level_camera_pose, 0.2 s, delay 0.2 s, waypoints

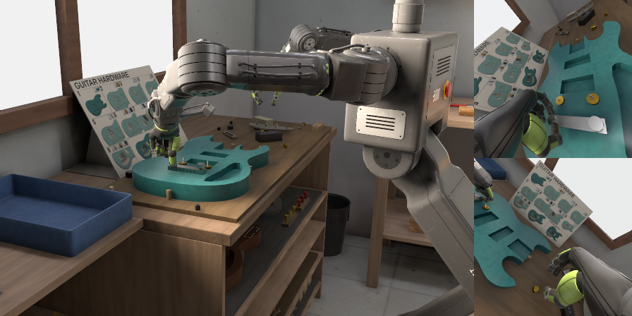R 96 311 1632, 0 100 0, -96 0 29, 27, tips 15 26 124, 24 68 125, 6 68 125, -10 40 66, -21 39 60. L -165 434 1334, 0 100 0, 19 0 -98, 5, tips 19 -32 106, 21 -61 107, 6 -43 69, -10 -40 61, -21 -39 55. Base. Camera 496, 0 29 96, 100 -1 0
R524578658500600500404500529027t500500500i500500500m500500500r500500500l500500500 L459608584500600500519500402005t500500500i500500500m500500500r500500500l500500500 B500500500

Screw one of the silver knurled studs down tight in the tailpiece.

R524578658500600499405500530028r500500499 L459608584500600500508500400000t501485492i500514491m501500495r500500497l500499497
